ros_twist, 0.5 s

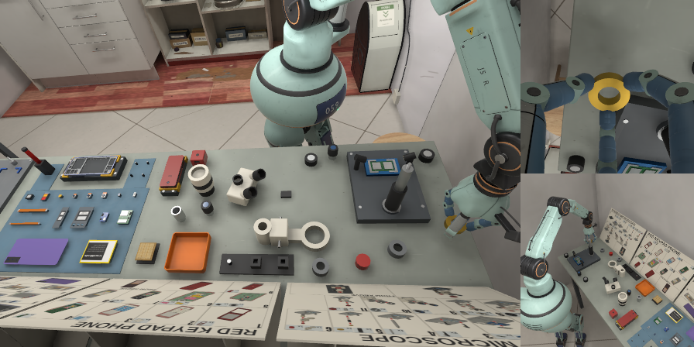R 568 -162 880, 1 0 -100, -88 -47 -1, 35, tips 0 -23 146, 22 13 146, -24 14 146. Base. Camera 549 -637 1514, -52 34 -79, 67 73 -13

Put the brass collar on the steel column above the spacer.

twist: {linear: {x: -0.092, y: -0.024, z: 0.205}, angular: {x: 0.00, y: 0.01, z: -0.20}}
gripper: {position: 0.021}
thumb: {thumb_x: 0.000, thumb_y: 0.000, thumb_z: 0.000}
index: {index_x: 0.000, index_y: 0.000, index_z: 0.000}
middle: {middle_x: 0.000, middle_y: 0.000, middle_z: 0.000}
cmd_vel: {linear: {x: 0.000, y: 0.000}, angular: {z: 0.000}}
